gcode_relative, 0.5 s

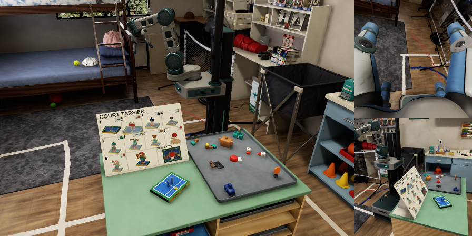R 370 -302 414, -23 -81 -54, -82 46 -35, 160, tips 0 -93 158, 93 0 158, 0 93 158, -93 0 158. Base. Camera 595 1718 839, -21 -85 -47, -97 24 0

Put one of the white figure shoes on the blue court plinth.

G91 G1 X0.9 Y0.5 Z0.0
M100 (base) 27.6 2.0 8.4
